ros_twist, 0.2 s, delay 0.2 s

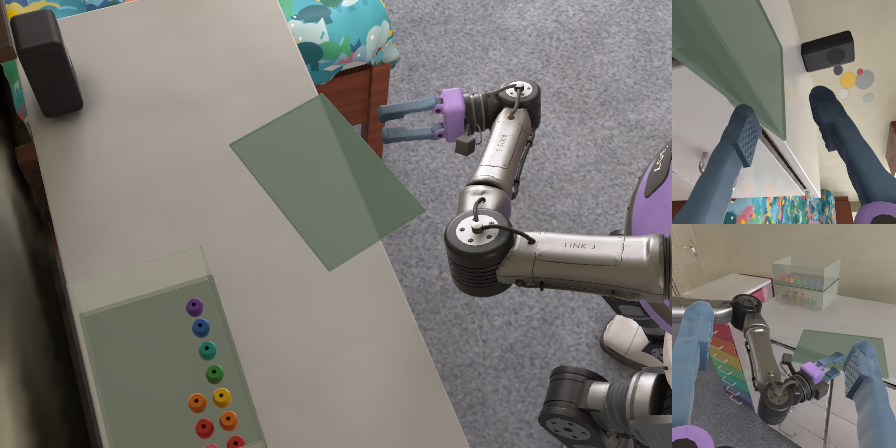R 421 -121 1190, 17 98 -7, 92 -19 -34, 100. L 586 114 901, 86 48 -15, 16 4 99, 40. Camera 287 966 2109, 21 -46 -86, -90 -43 1

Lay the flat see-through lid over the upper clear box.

right_twist: {linear: {x: 0.000, y: 0.000, z: 0.000}, angular: {x: 0.00, y: 0.00, z: 0.00}}
right_gripper: {position: 0.100}
left_twist: {linear: {x: 0.037, y: 0.083, z: -0.080}, angular: {x: 0.08, y: -0.25, z: 0.33}}
left_gripper: {position: 0.040}
